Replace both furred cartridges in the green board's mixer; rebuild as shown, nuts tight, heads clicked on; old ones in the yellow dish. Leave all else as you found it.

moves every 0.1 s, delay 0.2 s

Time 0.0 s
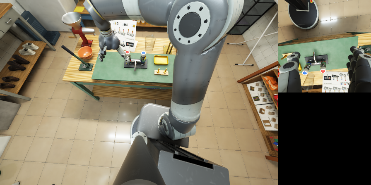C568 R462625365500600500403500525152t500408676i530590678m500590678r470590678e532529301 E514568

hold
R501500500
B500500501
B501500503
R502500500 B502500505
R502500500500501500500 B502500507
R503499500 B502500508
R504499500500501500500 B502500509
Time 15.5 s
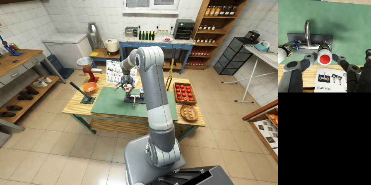C549 R474673414496600500401496511041t500467676i530622659m500531678r470622659e512550339 E481549

R500494500t500529489i500492506r500492506
R500490500i500492505r500492505
R501488499i500492505r500492505
R501492499i500492505r500492505
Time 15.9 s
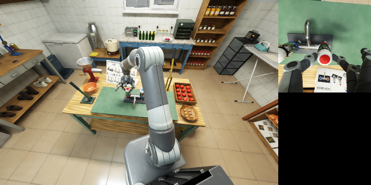C549 R473672414496600500401496511039t500467675i530612666m500530678r470612666e512549339 E481549

R500496500i500492505r500492505
Ri500492505r500492505
R500500500i500491504r500491504
hold
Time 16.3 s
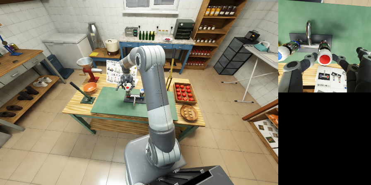C549 R474669414496600500401496511039t500467675i530603672m500530678r470603672e513548338 E481549

R500499500t500524492i500495502m500462485r500495502
R500496500t500521494m500467488
R500493500t500518495m500471490
R500490500t500516495m500474491
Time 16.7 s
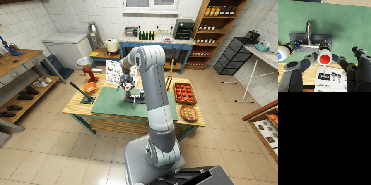C549 R474668414496600500401496511040t500467675i530595676m500530678r470595676e513548338 E481549

R496489502t500515496m500476492
R489491507t500514496m500477493
R479500513m500478493
R469512520t500513497m500479494
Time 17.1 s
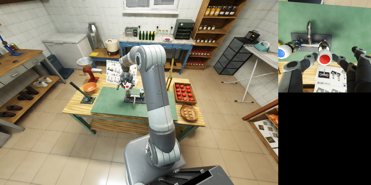C549 R472664415496600500401496511040t500467676i530594676m500531678r470594676e512548337 E481549

R463521524
R462526524t500512497m500480494
R465530522
R469535520
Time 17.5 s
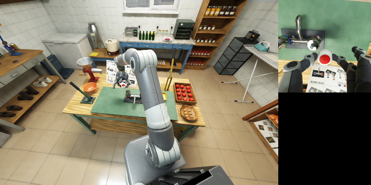C549 R459670424497600499401497511041t500466676i530594676m500531678r470594676e503561347 E481549

R474540517
R480545513
R487544509
R494537505m500481494
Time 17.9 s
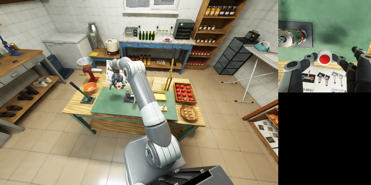C549 R446686432497600499401497511041t500466676i530594676m500531678r470594676e494580355 E481549

R498528502
R500520500
R500514500
R500509500
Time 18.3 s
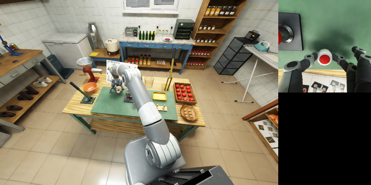C549 R443701434497600500401497511041t500466676i530594676m500531678r470594676e491589358 E481549

R501504500
hold
hold
hold
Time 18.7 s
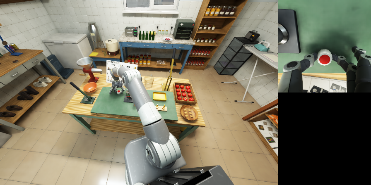C549 R443704434496600500401496511041t500466676i530594676m500531678r470594676e491590359 E481549

R500502500500499500500t500506499m500490498
R500501500500498500500t500499500m500499500
Rt500498500m500501500
R501500500t500497500m500503500
R501495500500501500500t500497500m500504500
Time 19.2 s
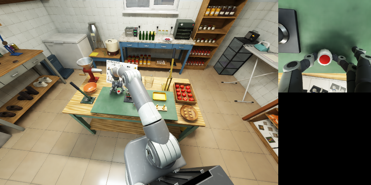C549 R443704434496600500401496509043t500465676i530594676m500532678r470594676e491590359 E481549

R500489500500502500500t500492500i500509496m500508500r500509496
R500483500t500490500i500517491m500511500r500517491
R500479499i500517491r500517491
R502470499i500516490r500516490
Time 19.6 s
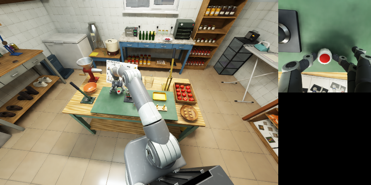C549 R443701434496600500401496511054t500461676i530598675m500538678r470598675e492587358 E481549

R505459497i500515489r500515489
R512454492i500512491r500512491
R518455489
R524459485i500503497r500503497
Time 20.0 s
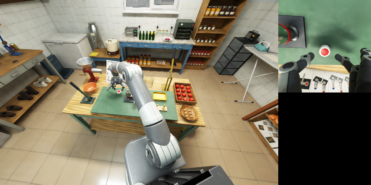C549 R445686433496600501401496511067t500454676i530619662m500545678r470619662e495575354 E481549

R529464481i500502498r500502498
R534469477i500503497r500503497
R537475476i500504496r500504496
R537485477i500504496r500504496
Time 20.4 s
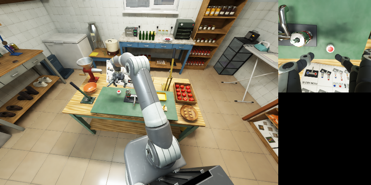C549 R456669426496600501401496511067t500454676i530621660m500545678r470621660e504557345 E481549

R534495479
R525510484i500503497r500503497
R514522490499500499500
R506525496
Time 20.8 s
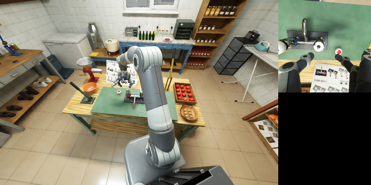C549 R471664416496600501401496511067t500454676i530622660m500545678r470622660e512547337 E481549

R502521499
R501520500i500503497r500503497
R500521500
R500519500
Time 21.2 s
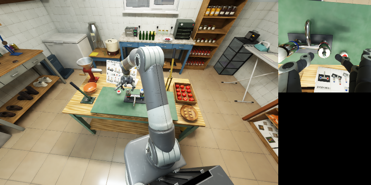C549 R474674414497600500401497511067t500454676i530621661m500545678r470621661e512551341 E481549

R500514500i500503497r500503497
R500508500
R500504500i500503497r500503497
Ri500506495r500506495
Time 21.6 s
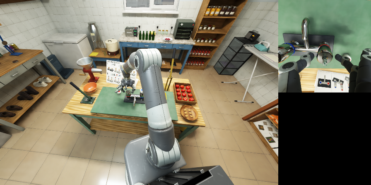C549 R473682414497600500401497511067t500454676i530619662m500545678r470619662e511554343 E481549

hold
Ri500508493r500508493
Ri500503497r500503497
Rt500504500m500495500
